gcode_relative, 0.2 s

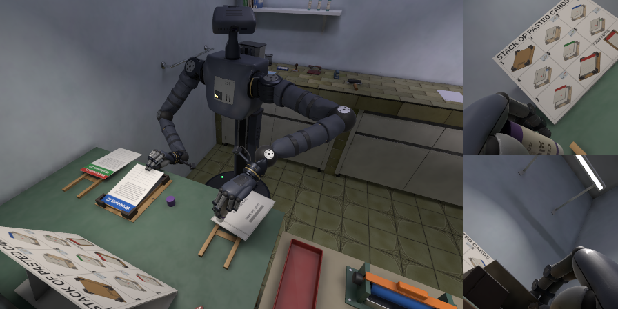R 564 -63 871, 99 4 -12, 12 10 99, 0, tips 15 42 124, 24 54 125, 8 53 125, -10 43 56, -22 42 51. L 589 370 943, 43 -6 -90, -89 12 -44, 23, tips 15 -28 124, 24 -66 125, 6 -66 125, -10 -43 56, -22 -42 51. Base. Camera 923 652 1506, -63 -47 -61, -60 80 1

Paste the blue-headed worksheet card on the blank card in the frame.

T1 G91 G1 X1.8 Y0.2 Z-1.0 A0.5 B4.6 C0.0 S0.0
T1 M100 (thumb) 0.2 -7.8 4.2
T1 M100 (index) 1.5 4.4 2.5
T1 M100 (middle) 0.6 4.3 2.9
T2 G91 G1 X0.0 Y0.0 Z0.0 A0.0 B0.0 C0.0 S7.8
